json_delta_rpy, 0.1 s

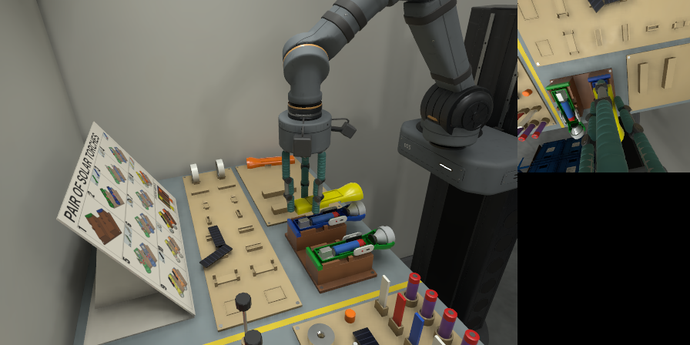R 506 80 912, 0 -1 -100, 52 -85 1, 45. Base. Camera 768 640 1324, -25 -84 -48, -95 31 -6

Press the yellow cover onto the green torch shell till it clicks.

{"arm": {"position": {"x": -0.8, "y": 24.8, "z": 5.4}, "rotation": {"roll": 0.1, "pitch": 0.1, "yaw": -0.5}, "grip": 0.29}}
